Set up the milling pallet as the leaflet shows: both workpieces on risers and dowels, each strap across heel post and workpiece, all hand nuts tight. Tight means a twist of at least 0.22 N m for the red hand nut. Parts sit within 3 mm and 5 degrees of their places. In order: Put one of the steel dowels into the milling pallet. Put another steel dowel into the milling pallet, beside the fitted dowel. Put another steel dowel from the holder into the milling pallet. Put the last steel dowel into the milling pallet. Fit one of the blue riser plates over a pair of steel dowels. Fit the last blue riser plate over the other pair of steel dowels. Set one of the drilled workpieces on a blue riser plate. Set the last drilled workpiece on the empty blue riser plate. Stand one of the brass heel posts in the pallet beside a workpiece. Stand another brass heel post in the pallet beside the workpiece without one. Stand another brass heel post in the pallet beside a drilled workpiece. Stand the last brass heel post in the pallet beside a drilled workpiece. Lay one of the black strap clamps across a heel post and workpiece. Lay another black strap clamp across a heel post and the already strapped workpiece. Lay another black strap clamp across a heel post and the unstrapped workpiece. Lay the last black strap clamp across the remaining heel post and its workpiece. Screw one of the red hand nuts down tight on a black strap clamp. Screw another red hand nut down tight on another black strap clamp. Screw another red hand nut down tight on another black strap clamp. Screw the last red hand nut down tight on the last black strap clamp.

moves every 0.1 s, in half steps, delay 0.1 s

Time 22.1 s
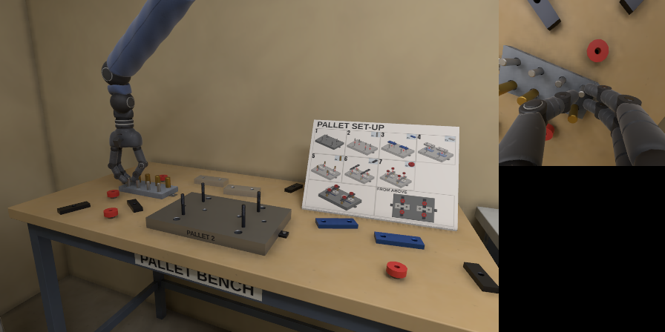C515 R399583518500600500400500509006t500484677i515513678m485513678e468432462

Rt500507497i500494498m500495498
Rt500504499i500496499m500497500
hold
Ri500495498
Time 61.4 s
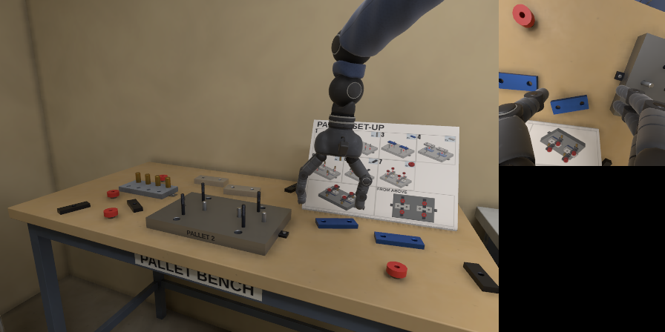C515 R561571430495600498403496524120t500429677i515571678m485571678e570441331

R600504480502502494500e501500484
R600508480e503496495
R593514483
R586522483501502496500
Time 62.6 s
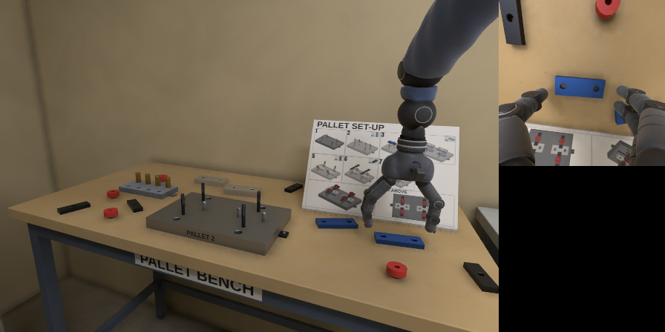C515 R597582423500600499403500525121t500427677i515571678m485571678e570442331

R501524491501506498500
R501534491
R499532497502502501500t500506500i500497500m500496500
R498524499t500513500i500489500m500488500
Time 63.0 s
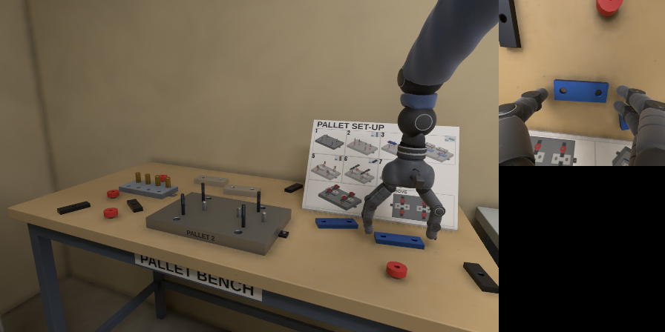C515 R598589422500600500404500528119t500429677i515571678m485570678e570443334

R497512498i500489500m500488500
Rt500499500i500501500m500499500
Rt500504501i500499501m500498501
Rt500513501i500493501m500492501
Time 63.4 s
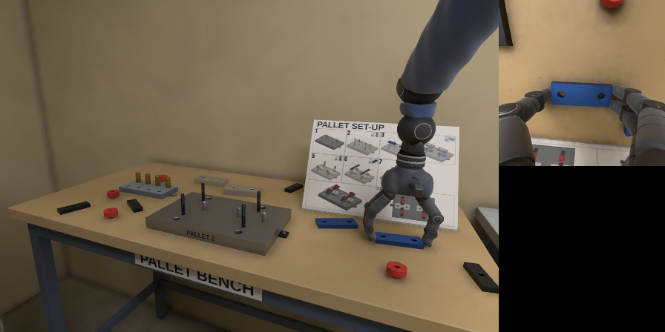C515 R598591422500600500404500528108t500434677i515565679m485564678e570444334

Rt500519500i500487501m500486501
hold
Rt500521499i500484500m500482500
hold
Ri500483500m500481500
hold
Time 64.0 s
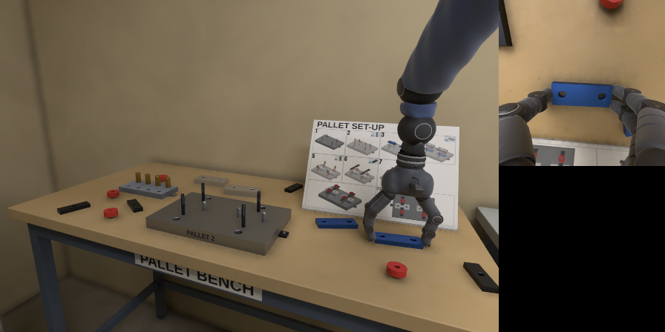C515 R598590422500600500404500528102t500437677i515562679m485562678e570444334

hold
R497492498
R497484498
R488464499500502500500
R473448501
R444440508500504500500
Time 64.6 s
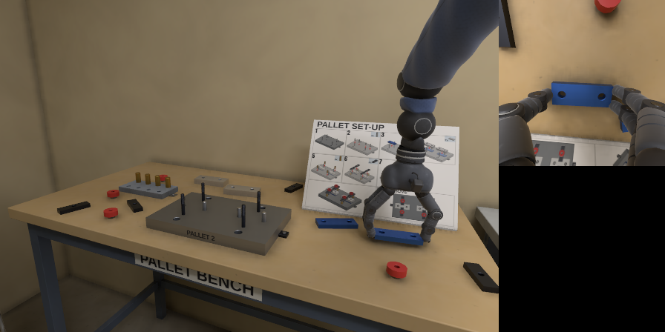C515 R595585422500600500404500529102t500437677i515562679m485562679e570443330

R421442515498504499500
R405454516498504499500
R399464519500504500500
R397472518499504502500
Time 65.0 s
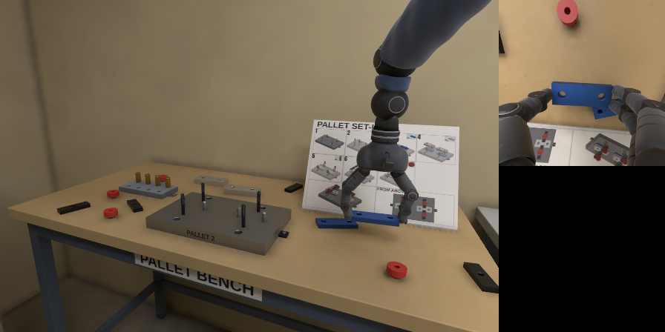C515 R577576426501600500405501532102t500437677i515562679m485562679e571442328

R396474520499504502500
R396476520499504502500e501492532
R395476517499504502500e501490534
R395476517499504502500e499492538
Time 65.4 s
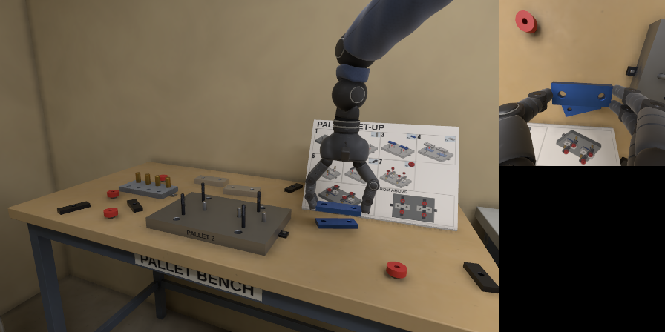C515 R552571431501600500407501536102t500437677i515562679m485562679e570441333

R395478517499504502500e497496541
R397476518500504500500e498494547
R396478520e495494552
R394482519499504502500e493496558
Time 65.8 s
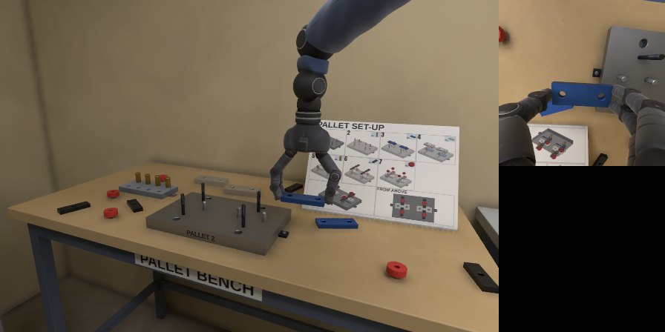C515 R534567435501600500407501538102t500437677i515562679m485562679e570439343

R395488517499504502500e491496564
R400498517499504502500e489498567
R408510516e486502568
R427526512501502503500e487508556
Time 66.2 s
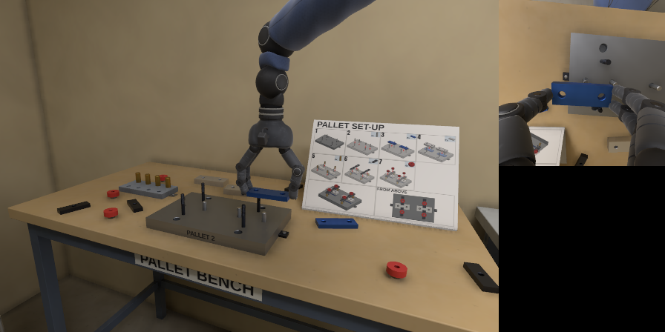C515 R511568439501600499409501541102t500437677i515562679m485562679e567439358

R452534507502504501500
R476530501
R488520499
hold
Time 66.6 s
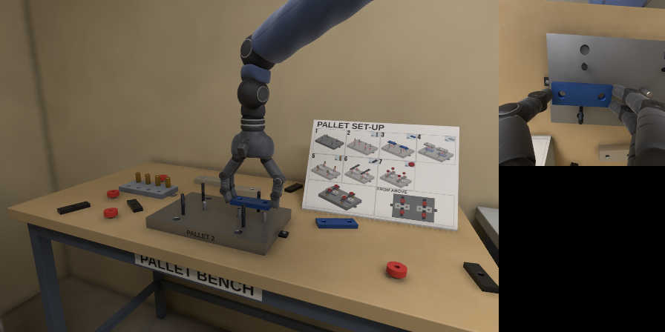C515 R506574440501600500409501542102t500437677i515562679m485562679e565441365

hold
R498496499
hold
hold
hold
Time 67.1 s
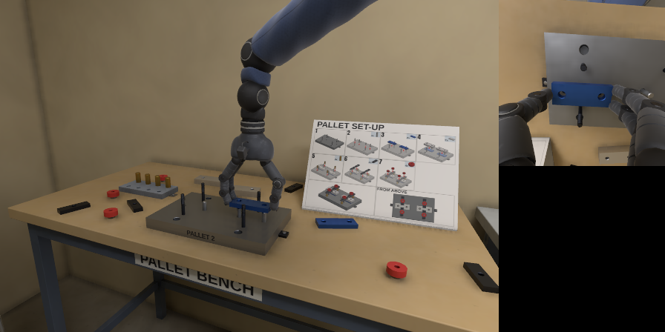C515 R506575440500600500409500542102t500437677i515562679m485562679e565441365

R499496497
hold
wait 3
R496500499500502500500
R496504499
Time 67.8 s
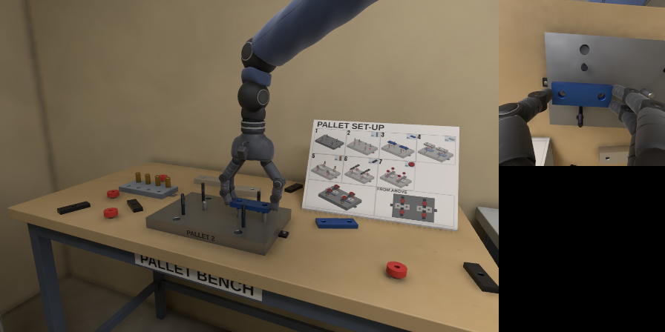C515 R506575440500600500409500542102t500437677i515562679m485562679e565441365

R498506499
R498508499
R497508498
R497508498
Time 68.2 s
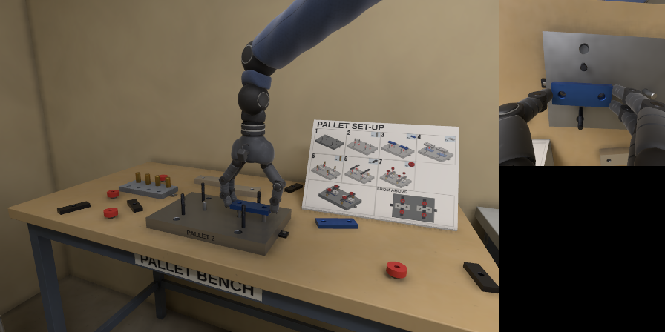C515 R506577440500600500410500543102t500437677i515562679m485562679e565442365

R497508498
R497508498
R498506499
R498506499
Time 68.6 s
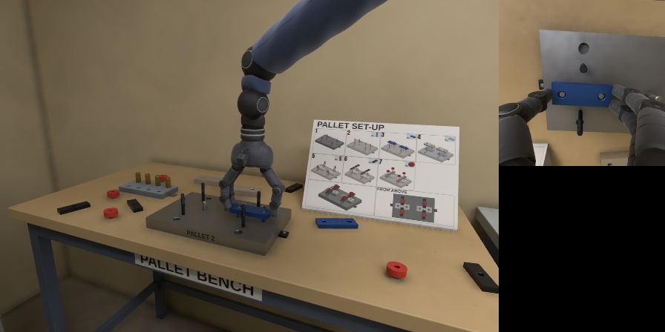C515 R506580440500600500410500543102t500437677i515562679m485562679e565443366

R497508498
R497508498
R497508498
R498508499
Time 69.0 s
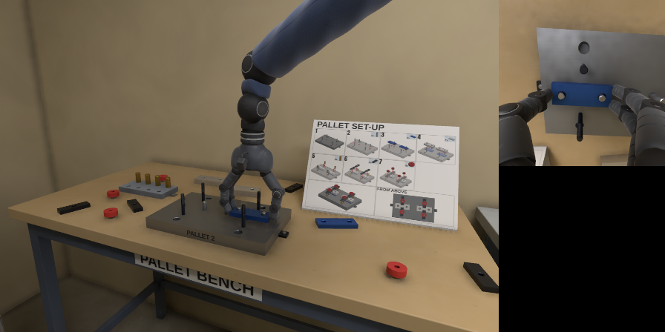C515 R506582440500600500410500543102t500437677i515562679m485562679e565444367

R498508499
hold
R498496499
hold
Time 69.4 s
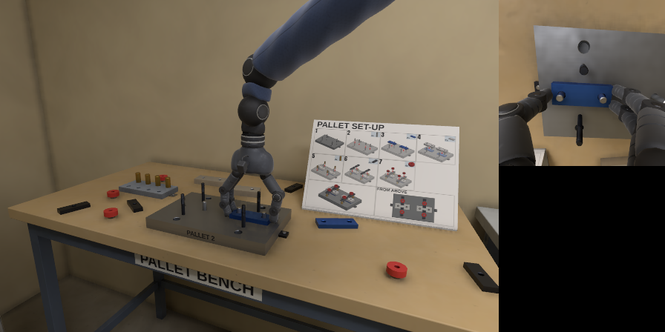C515 R506583440500600500410500543102t500437677i515562679m485562678e565444367

hold
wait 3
R497498498t500513500i500491500m500489500
Rt500502500i500498500m500498500
Rt500499500i500501500m500501500
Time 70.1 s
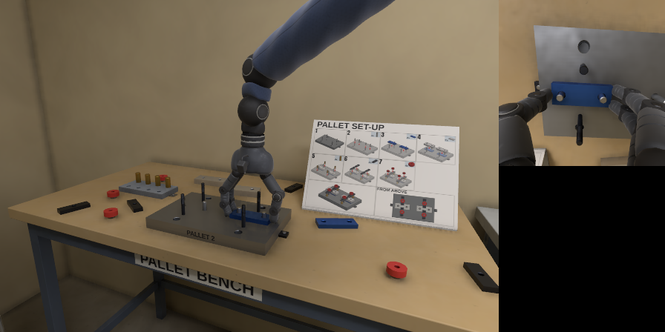C515 R506583440500600500410500543103t500436677i515562679m485562678e565444367

R497494498t500498500i500503500m500503500
R499484497t500497500i500504500m500504500
R499470497t500493500i500506500m500506500
R504452498500498500500t500493500i500506500m500506500
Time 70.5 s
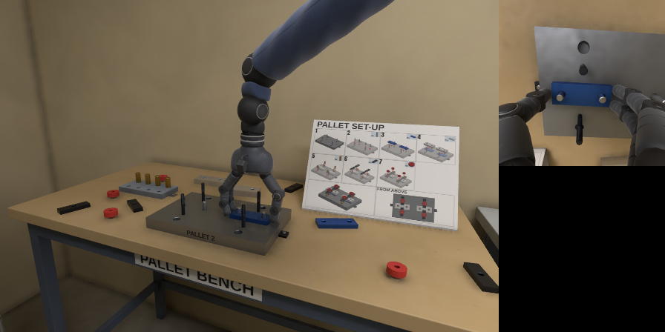C515 R506580440500600500410500543112t500432677i515566679m485566679e565443366

R513436499500494500500
R538432501498492499500
R560438504498490499500
R578456506498486499500e512484453
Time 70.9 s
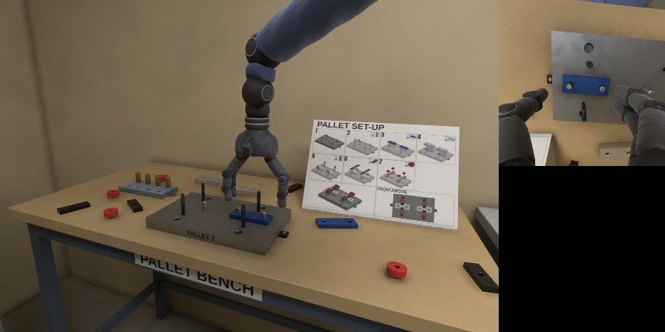C515 R514568441500600500407500538120t500427677i515570679m485570679e567440357

R587472507500484500500e507488457
R591484508500484500500i500501499
R591492508499484497500
R591500508499486497500
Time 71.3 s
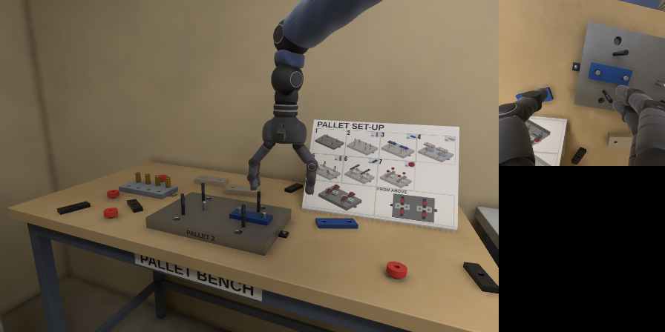C515 R531564442499600500404499528120t500427677i515570678m485570679e569438349

R590506509501486498500
R588514508501484498500
R585520506501484498500
R580534505501484498500e502502508
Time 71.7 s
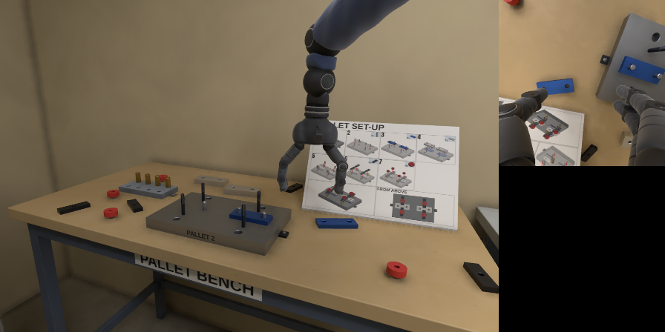C515 R550567444499600500401499516121t500427677i515571678m485570679e569440346

R572546504501486498500
R550550504501486498500
R528550502501488498500
R509536501502492497500
